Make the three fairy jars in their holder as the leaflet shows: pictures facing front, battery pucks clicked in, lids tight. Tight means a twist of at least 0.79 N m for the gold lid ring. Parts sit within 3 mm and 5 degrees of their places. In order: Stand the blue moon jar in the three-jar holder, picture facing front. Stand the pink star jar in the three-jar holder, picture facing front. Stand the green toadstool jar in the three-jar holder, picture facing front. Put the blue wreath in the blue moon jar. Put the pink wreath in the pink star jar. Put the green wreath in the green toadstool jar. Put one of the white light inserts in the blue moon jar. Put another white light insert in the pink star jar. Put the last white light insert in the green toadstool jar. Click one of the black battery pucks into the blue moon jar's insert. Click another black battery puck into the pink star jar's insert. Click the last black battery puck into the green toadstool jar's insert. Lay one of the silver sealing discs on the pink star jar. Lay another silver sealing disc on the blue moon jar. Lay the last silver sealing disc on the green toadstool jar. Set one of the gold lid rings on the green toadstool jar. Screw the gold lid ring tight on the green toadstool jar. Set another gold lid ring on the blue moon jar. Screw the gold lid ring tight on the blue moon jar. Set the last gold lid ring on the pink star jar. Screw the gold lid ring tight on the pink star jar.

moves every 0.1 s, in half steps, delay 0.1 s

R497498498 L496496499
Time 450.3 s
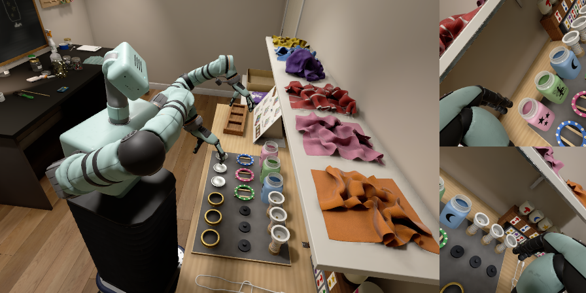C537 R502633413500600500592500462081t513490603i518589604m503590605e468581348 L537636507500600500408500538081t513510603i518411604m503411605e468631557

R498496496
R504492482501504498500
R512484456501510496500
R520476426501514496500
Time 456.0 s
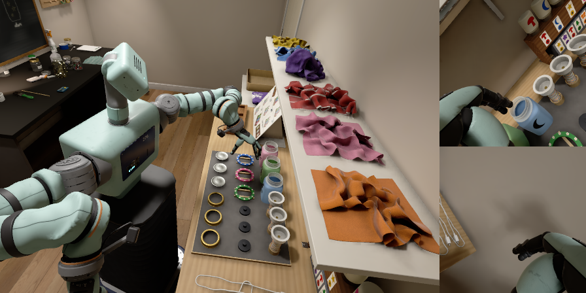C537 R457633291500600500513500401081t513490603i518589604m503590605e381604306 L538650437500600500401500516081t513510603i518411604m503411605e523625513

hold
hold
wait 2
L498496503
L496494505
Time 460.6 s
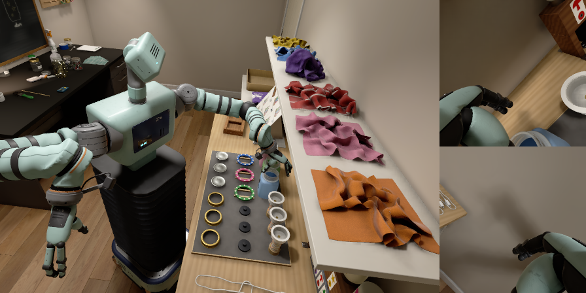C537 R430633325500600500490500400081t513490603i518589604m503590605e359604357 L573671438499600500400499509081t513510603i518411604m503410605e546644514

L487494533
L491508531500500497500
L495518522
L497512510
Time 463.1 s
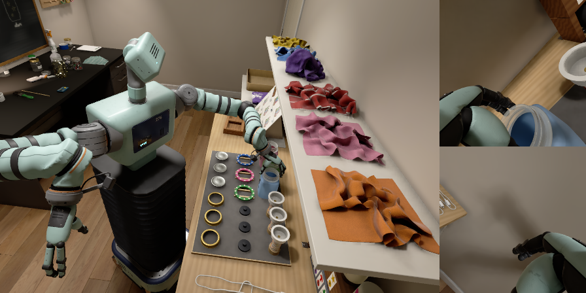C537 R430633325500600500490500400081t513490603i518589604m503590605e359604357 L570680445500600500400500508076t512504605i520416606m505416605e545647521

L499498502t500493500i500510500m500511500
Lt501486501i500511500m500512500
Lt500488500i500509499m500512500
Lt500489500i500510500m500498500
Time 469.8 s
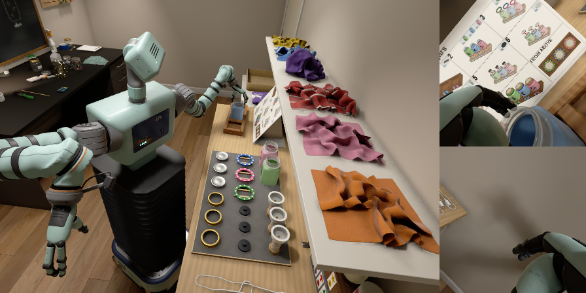C537 R430633325500600500490500400081t513490603i518589604m503590605e360604357 L546678604499600500401499515073t513504605i520419606m505419605e483679571

hold
L497484500
L496466502
L501456493498502499500i500499500e498478519
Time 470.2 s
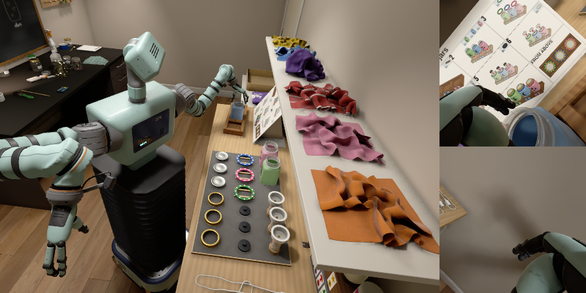C537 R430633325500600500490500400081t513490603i518589604m503590605e360604357 L546676604499600500401499515079t513506604i520415606m505415605e483678571

L508458471498508499500
L517464442500510500500
L525470413500512500500
L530476394500512500500e508500496
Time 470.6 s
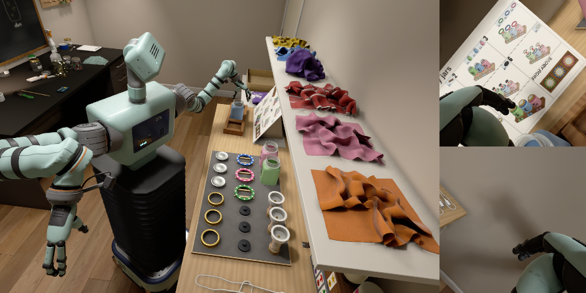C537 R430633325500600500490500400081t513490603i518589604m503590605e360604357 L549668595499600500402499520079t513506604i520415606m505415605e482673575

L534484386498512499500e519506489
L535490385498510499500e521508489
L535494385498510499500e527506488
L535496385497512498500e534506486
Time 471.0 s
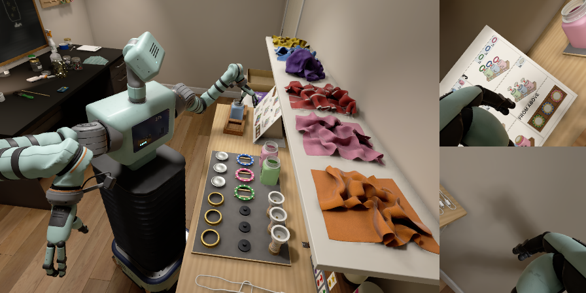C537 R430633325500600500490500400081t513490603i518589604m503590605e360604357 L556666571500600501404499528079t513506604i520415606m505415605e485674574

L533498384497512498500e539504483
L533500384497510498500e547504479
L535500385497510498500e553502475
L534502386498510499500e556500471
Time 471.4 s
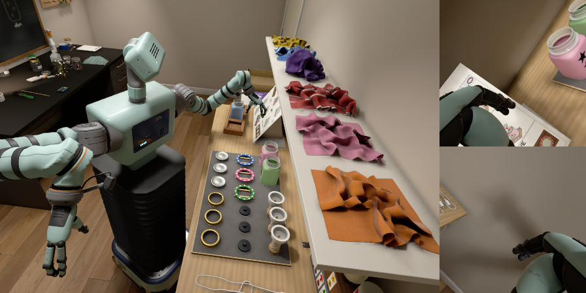C537 R430633325500600500490500400081t513490603i518589604m503590605e360604357 L564666545500600500407500536079t513506604i520415606m505415605e493674571

L532502385498510499500e559500465
L532506385497510498500e561502459
L534508386497512498500e561502452
L532512388498510499500e561502446
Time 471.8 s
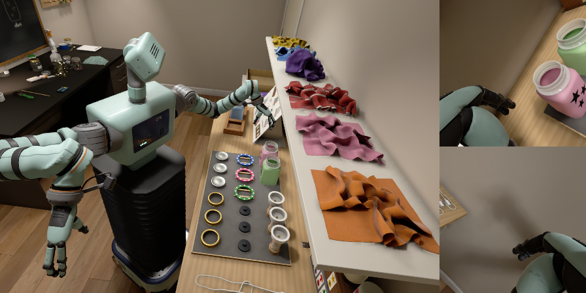C537 R430633325500600500490500400081t513490603i518589604m503590605e360604357 L572668520501600500410501543079t513506604i520415606m505415605e506674564

L530516391500510500500e556506439
L524516409500510500500e545508444
L515512436e529508457
L509508463498502499500e515508471
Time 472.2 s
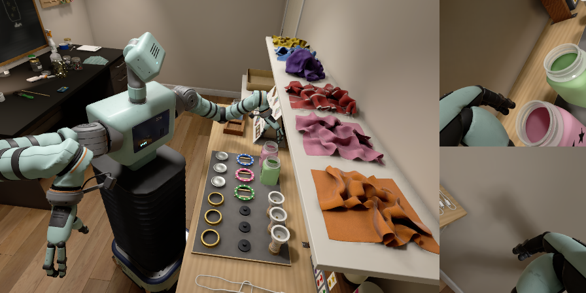C537 R431633325500600500490500400081t513490603i518589604m503590605e359604357 L578672498500600501413499549079t513506604i520415606m505415605e518674552

L503500487498502499500
hold
hold
hold
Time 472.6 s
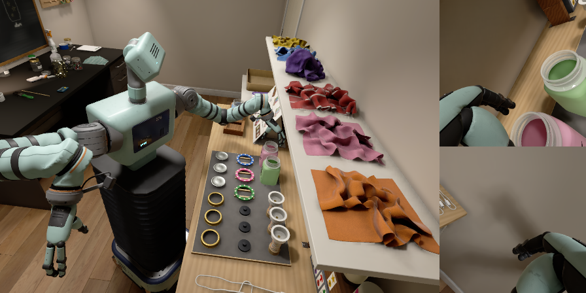C537 R430633325500600500490500400081t513490603i518589604m503590605e359604357 L579673495500600500413500550079t513506604i520415606m505415605e520675549

hold
L500498500
hold
L499498502
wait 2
Le500488513
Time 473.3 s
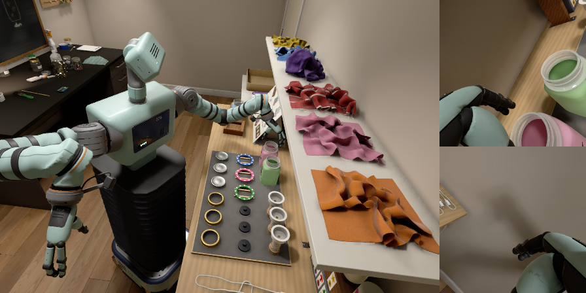C537 R430633325500600500490500400081t513490603i518589604m503590605e359604357 L579673495500600500413500550079t513506604i520415606m505415605e520675549

Le500466536
Le499448553
Le500442551
Le501444541
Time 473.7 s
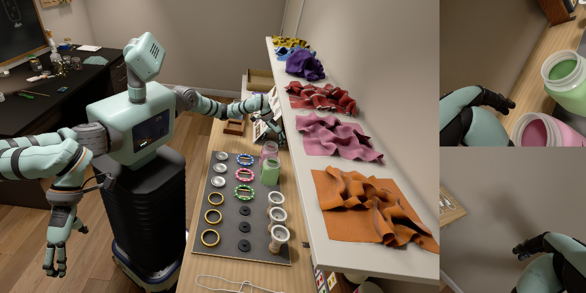C537 R430633325500600500490500400081t513490603i518589604m503590605e359604357 L579673495500600501413500550079t513506604i520415606m505415605e520668555

hold
hold
L499512502
L499526502
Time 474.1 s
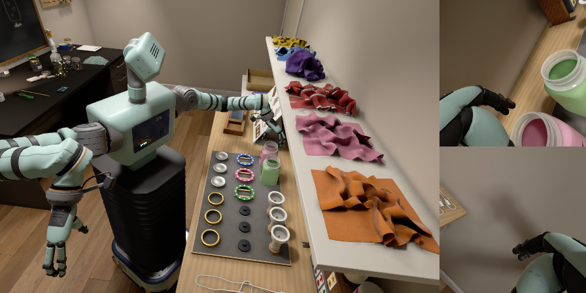C537 R430633325500600500490500400081t513490603i518589604m503590605e359604357 L579673495500600500413500550079t513506604i520415606m505415605e520661561

L500528500
L499522502
L499512502
hold
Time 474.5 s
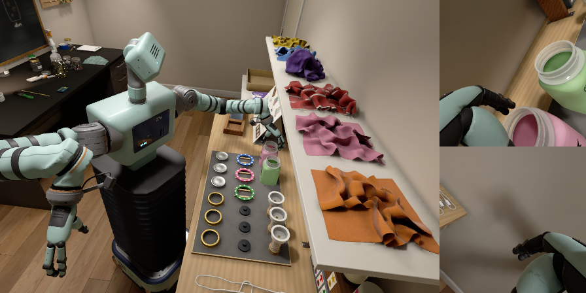C537 R430633325500600500490500400081t513490603i518589604m503590605e359604357 L579679495500600500413500550079t513506604i520415606m505415605e518665560

hold
L497496500
Lt500498500m500503500
Lt500492500i500506500m500509500
Lt500488500i500509500m500512500
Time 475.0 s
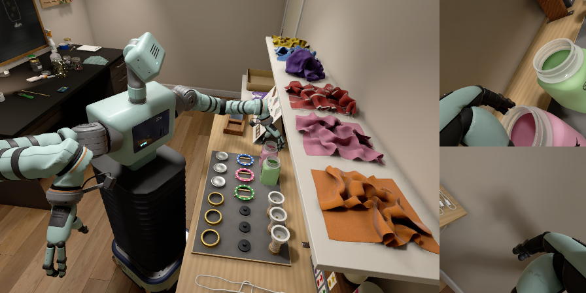C537 R430633325500600500490500400081t513490603i518589604m503590605e359604357 L579680495500600500413500550077t513505605i520415606m505416605e518665560

Lt500489500i500508499m500512500
Lt500490500i500493498m500511500
Lt500493501i500493500m500503500
Lt501483500i499501501m500507499
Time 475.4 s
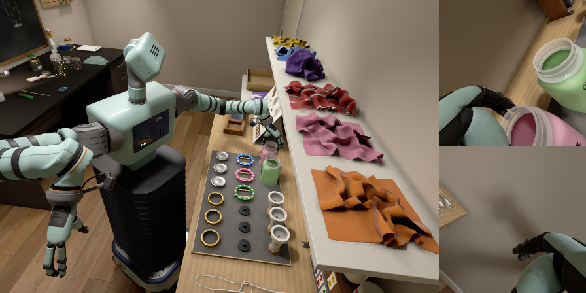C537 R430633325500600500490500400081t513490603i518589604m503590605e359604357 L579680495500600500413500550063t513498605i520418606m505425606e518665560

Lt501475498i499511502m500511498
L499494502
L498476503t501476498m500513498
L494456511
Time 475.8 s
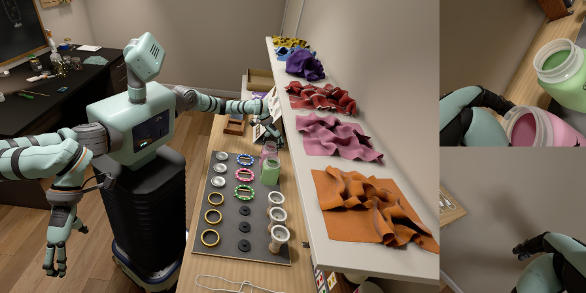C537 R431633325500600500490500400081t513490603i518589604m503590605e359604357 L579679495500600500413500550061t513496605i520420607m505425605e518665560

L482438532500502500500
L470428558t501475497
L460434583500504500500e457478548
L453446598e441500545
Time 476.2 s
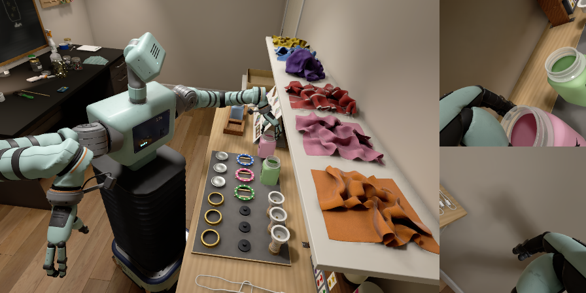C537 R431633325500600500490500400081t513490603i518589604m503590605e359604357 L575666504500600500414500551061t513497605i520421607m505425605e516657567

L450460606500502500500
L447472609502502501500
L446482610502504501500
L446488613e425522524
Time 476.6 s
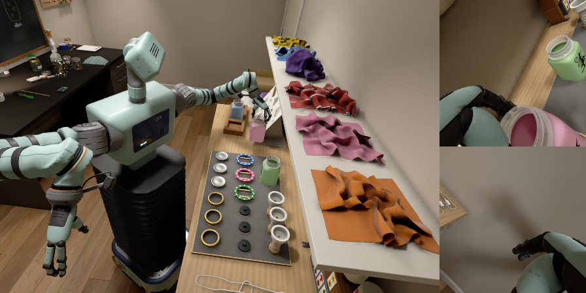C537 R430633325500600500490500400081t513490603i518589604m503590605e359604357 L564659527501600499415501553061t513497605i520421607m505425605e501659576

L446496613502502501500e425524517
L445502612e428518514
L445508612502502501500e429518510
L446520610e433520504
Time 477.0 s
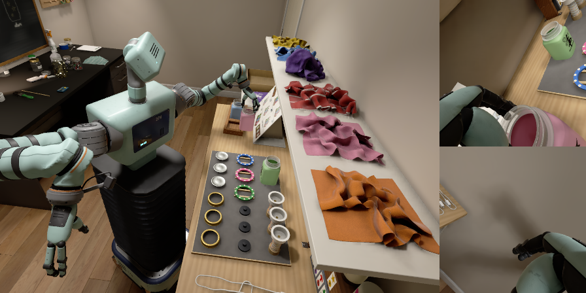C537 R431633325500600500490500400081t513490603i518589604m503590605e360604357 L552659552501600499416501555061t513497605i520421607m505425605e484664580

L452534602502502501500e441526494
L456546591e452530487
L466544565502502501500e468528485
L479534539
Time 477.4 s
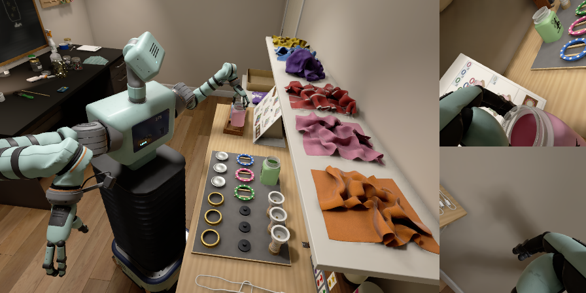C537 R430633326500600500490500400081t513490603i518589604m503590605e360604357 L542668573501600499417501556061t513497605i520421607m505425605e471670579

L491516518t500475498i500505501
L496502505502500501500
L497496500
hold
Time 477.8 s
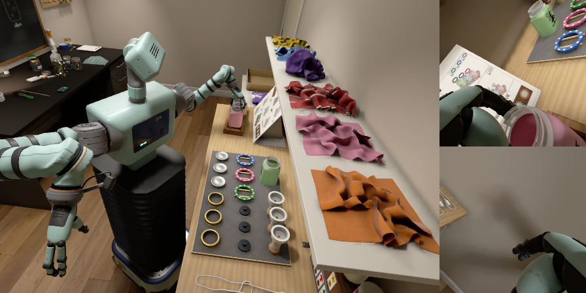C537 R430633325500600500490500400081t513490603i518589604m503590605e360604357 L541672576500600500418500557060t513496605i520421607m505425605e469673577

hold
hold
L500510500499500502500
L499524502
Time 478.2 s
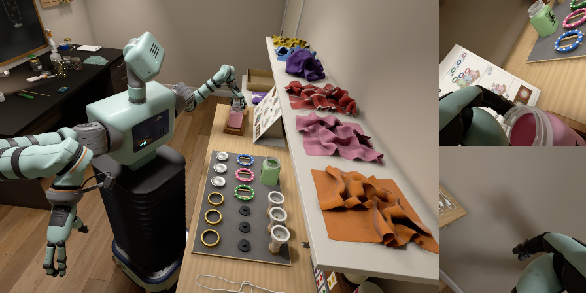C537 R430633325500600500490500400081t513490603i518589604m503590605e360604357 L541672577500600500418500557060t513496605i520421607m505425605e469673577

L497526500499500502500
L498520499
L498510499
hold
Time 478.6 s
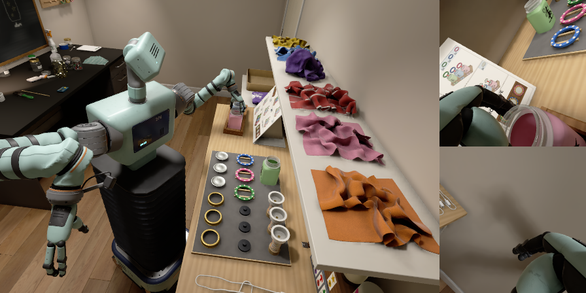C537 R430633325500600500490500400081t513490603i518589604m503590605e360604357 L541678577499600499418500557060t512496605i520421607m505425605e469677574

hold
Lt501488500i499502501m500507500
Lt501500500i500501500m500501500
Lt500501500i500499500m500499500
Lt500501500i500499500m500498500
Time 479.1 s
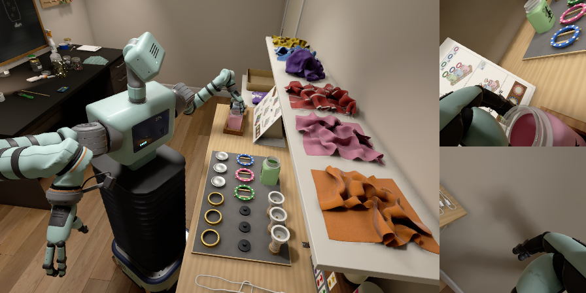C537 R430633325500600500490500400081t513490603i518589604m503590605e360604357 L540678576499600499418500557062t512497605i520420607m505424605e469677574

Lt500500501m500497500
Lt500501500i500499500m500497500
L500498500t500507500i500496499m500492500
Lt501508499i500494498
Lt501506499i500493498
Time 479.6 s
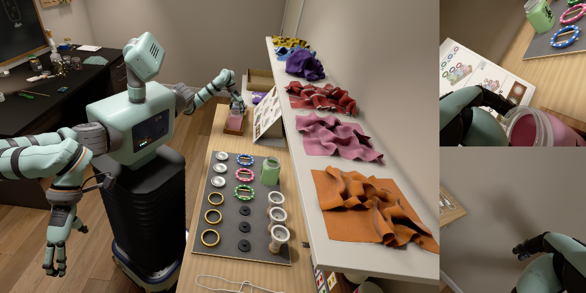C537 R430633325500600500490500400081t513490603i518589604m503590605e360604357 L540678576499600499418500557069t512501605i520419607m505420605e469677574

hold
L497486500i500497499
L498466499501500498500i500501500e503484512
L504456488503496500500
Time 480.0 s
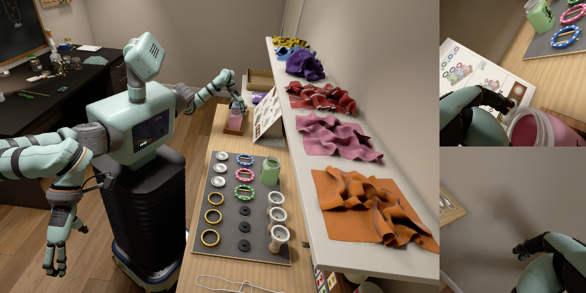C537 R430633325500600500490500400081t513490603i518589604m503590605e360604357 L540677576499600499418500557080t513507604i520413605m505415605e468676575

L515460468503490502500
L529470441503486502500
L541480413502486501500e541494499
L549486396500486500500e553498494
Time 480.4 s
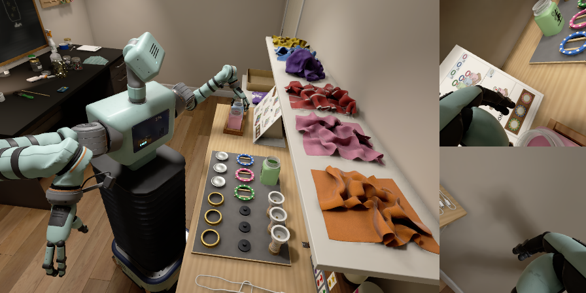C537 R430633325500600500490500400081t513490603i518589604m503590605e360604357 L544669569498600501414497551079t513507604i520415605m505415605e471671578

L550494392500486500500e559496493
L550500389498486499500e563496488
L548502388497486498500e568494485
L547502389497486498500e573488481
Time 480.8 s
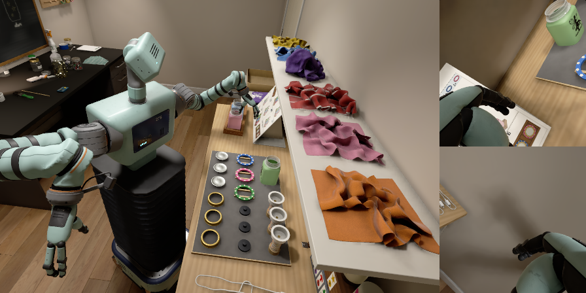C537 R430633325500600500490500400081t513490603i518589604m503590605e360604357 L555668546497600502409496541079t513507604i520415605m505415605e484670577

L544504389498484496500e576484478
L541504387498482496500e581474475
L538506385497480498500e586468469
L536504383497478498500e592456461
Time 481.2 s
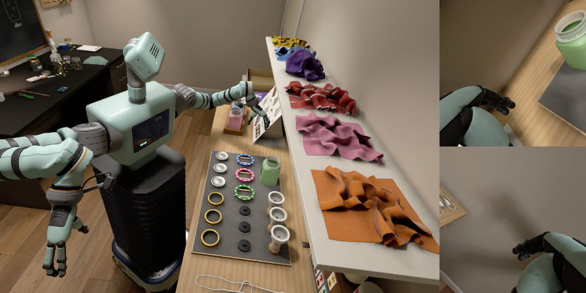C537 R430633325500600500490500400081t513490603i518589604m503590605e360604357 L565670521498600501405497530079t513507604i520415605m505415605e501665573

L532502382498476499500e598450447
L525502382498474499500e599450433
L522500382498470496500e595462412
L518500387498468496500e585480396
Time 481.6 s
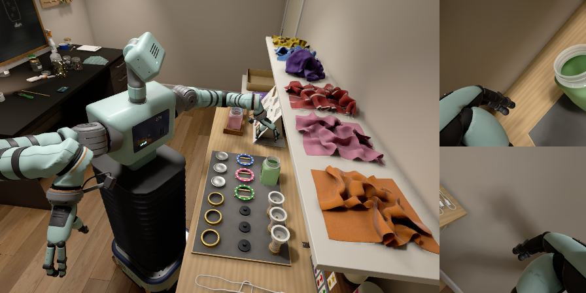C537 R430633325500600500490500400081t513490603i518589604m503590605e360604357 L573672495498600501401498511079t513507604i520415605m505415605e523653562

L511500389497468498500e572492386
L506500405497474498500
L504498434500482497500
L500498464498490499500
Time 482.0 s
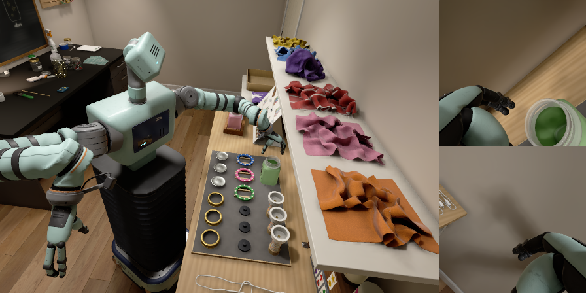C537 R431633325500600500490500400081t513490603i518589604m503590605e359604357 L576673471499600501401499488079t513507604i520415605m505415605e539650539

L497498488498496499500
hold
hold
hold
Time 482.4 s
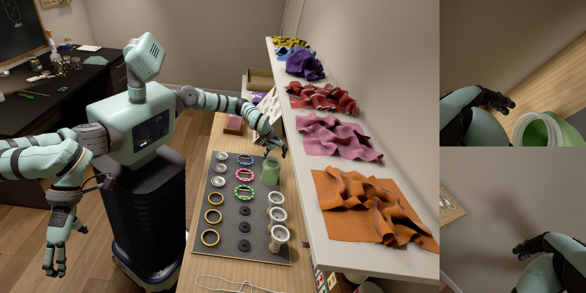C537 R430633325500600500490500400081t513490603i518589604m503590605e359604357 L576673466500600501401500483079t513507604i520415605m505415605e541649534

L500512500
L499526502
L499528502
L499522502
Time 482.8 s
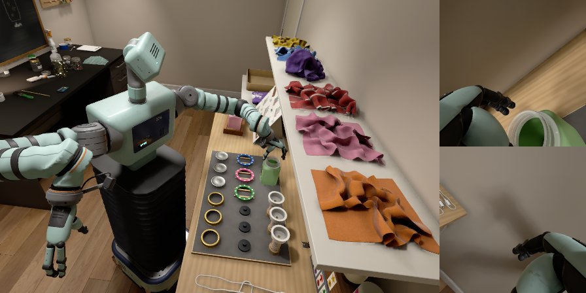C537 R430633325500600500490500400081t513490603i518589604m503590605e359604357 L576676466500600500401500483079t513507604i520415605m505415605e540652534

L498512503
hold
hold
hold
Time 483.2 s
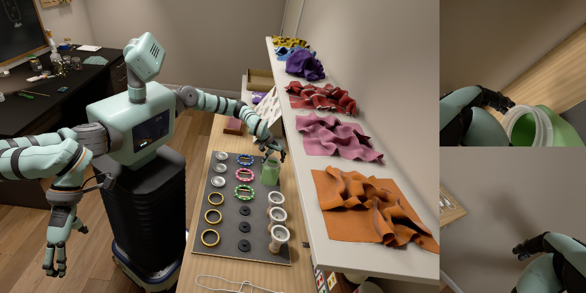C537 R430633325500600500490500400081t513490603i518589604m503590605e359604357 L576680467500600500401500483079t513507604i520415605m505415605e540654534

Lt500493500i500506500m500505500
Lt500487500i500511500m500511500
Lt500487500i500511500m500512500
Lt500487500i500511500m500512500
Lt500495501i500501500m500501500
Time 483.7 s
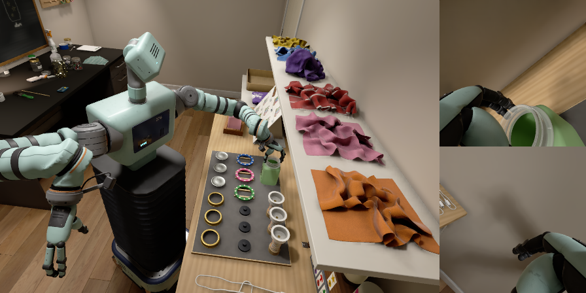C537 R430633325500600500490500400081t513490603i518589604m503590605e359604357 L576680467500600500401500483061t513498604i520424605m505424605e540654534

Lt500485500i499505500m500504499
Lt501475498i499509500m500508499
Lt501472497i499512500m500511499
L499488502499502502500i499514500m500512499
L499472504499506502500m500513498
L496460518499514502500t502474496e496488518
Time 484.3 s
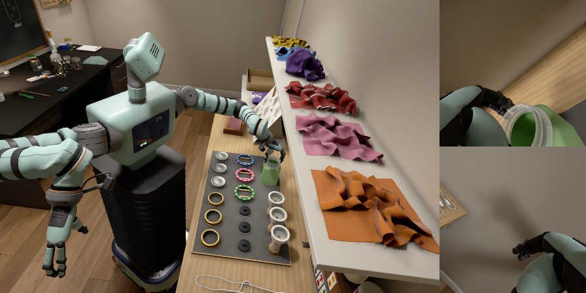C537 R430633325500600500490500400081t513490603i518589604m503590605e359604357 L576679466500600500401500484058t512495605i520424605m505424605e540653534

L495454539500524503500e487490543
L492452568499530504500
L490452594499528504500
L488454608502524504500e447476596
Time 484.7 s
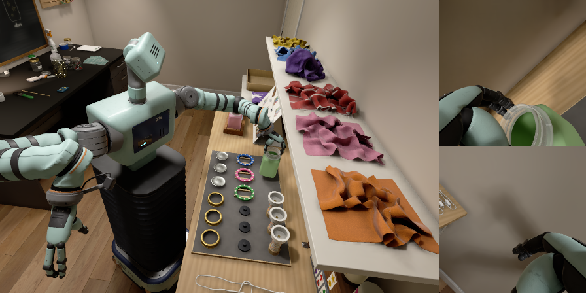C537 R430633325500600500490500400081t513490603i518589604m503590605e359604357 L576671475497600500400497500058t513495604i520424605m505425605e536650544

L488458613502518504500e439490587
L486462614502514504500e434504578
L486464614502510504500e437520557
L488468615502508501500e438530546
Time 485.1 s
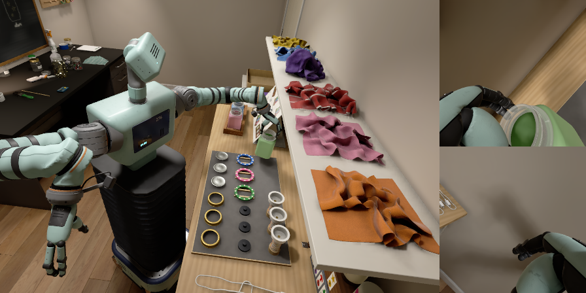C537 R430633325500600500490500400081t513490603i518589604m503590605e359604357 L573662499495600500401495516058t513495604i520424605m505425605e523648564

L489472617e442532538
L490476619502502501500e445534531
L490478619503500500500e453530521
L493482619502498497500
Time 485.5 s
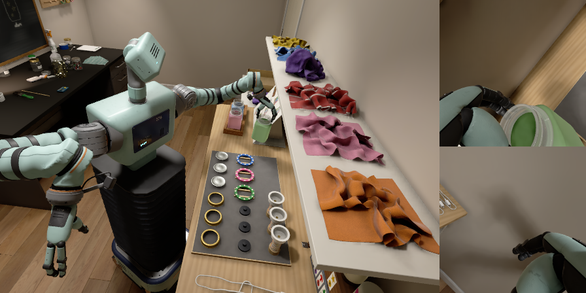C537 R430633325500600500490500400081t513490603i518589604m503590605e359604357 L571656525495600500402495521058t513495604i520424605m505425605e510655572

L495484619501496496500
L497486620501494496500e473524505
L499488621501492496500e484524498
L500492620499490494500e492520494
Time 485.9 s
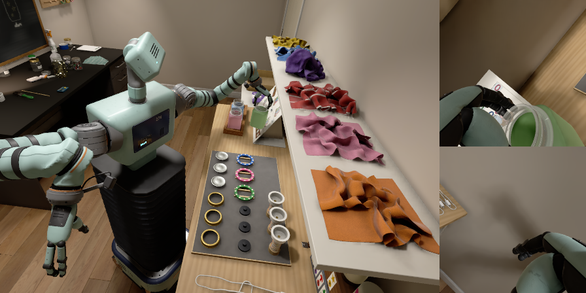C537 R430633325500600500490500400081t513490603i518589604m503590605e360604357 L570652551499600500402499519058t513495604i520424605m505425605e502661574

L500496620501490493500t503474497e500518490
L501498621501490493500
L500502620499488492500
L498508618500488490500e522506485
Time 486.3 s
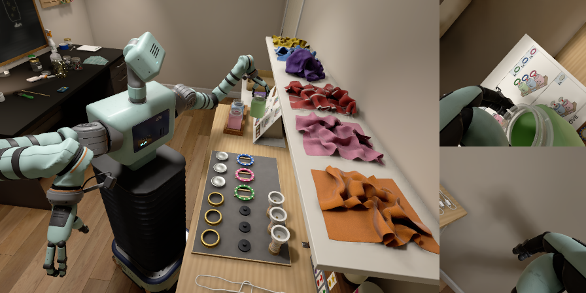C537 R431633325500600500490500400081t513490603i518589604m503590605e360604357 L571652577504600499401504512058t514495604i520424605m505425605e502665573

L494512617501488493500e524498486
L488518615501486496500
L479522614502486497500
L468530608503486500500
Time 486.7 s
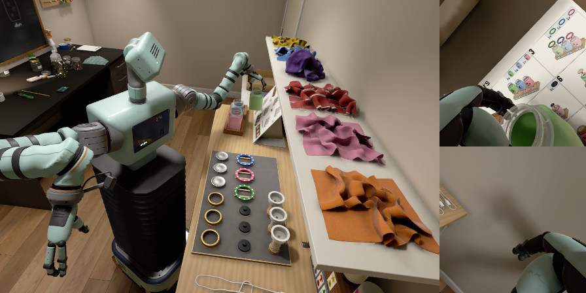C537 R431633325500600500490500400081t513490603i518589604m503590605e360604357 L570654604510599498401510504058t514495604i520424605m505425605e506663571

L456538601503486505500
L443546585503488510500
L434550568500488513500
L437546547500490513500
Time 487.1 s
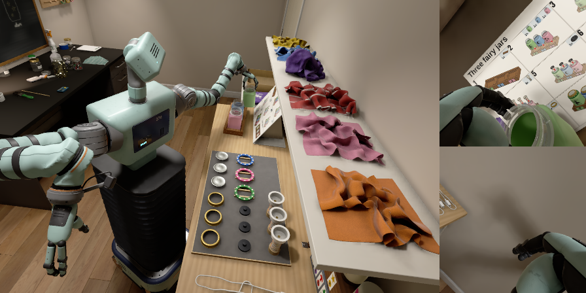C537 R431633326500600500490500400081t513490603i518589604m503590605e360604357 L561663626508600500400508495058t514495604i520424605m505425605e502659575

L452536528501494511500e482510504
L470520512501496508500t500473497
L489506501
L496498499
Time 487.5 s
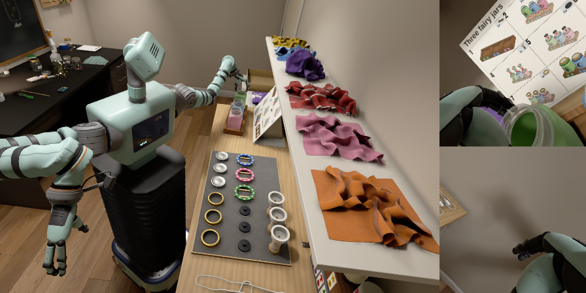C537 R430633326500600500490500400081t513490603i518589604m503590605e360604357 L551671633501600500401501490058t514495605i520424605m505425605e497661577

hold
hold
hold
hold
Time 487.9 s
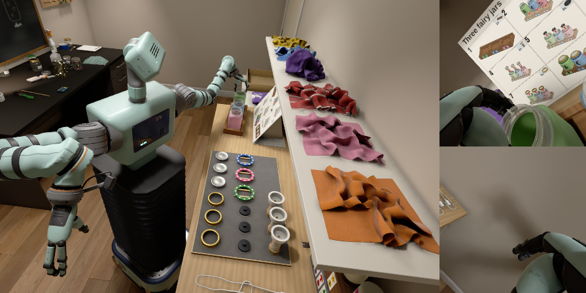C537 R431633326500600500490500400081t513490603i518589604m503590605e360604357 L550672634500600500401500489058t513495605i520424605m505425605e497661577

L498494496
hold
L497494498
hold
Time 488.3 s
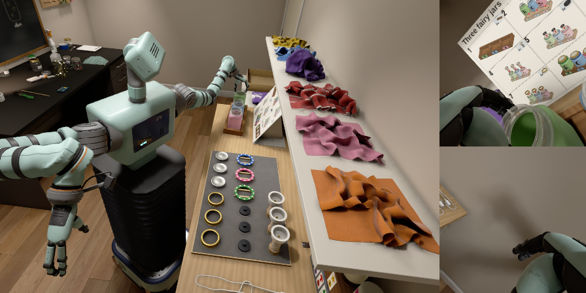C537 R431633326500600500490500400081t513490603i518589604m503590605e360604357 L550672633500600500401500489058t513495605i520424605m505425605e497661577

hold
L498510499497502500500
L500524497497504500500
L498526499
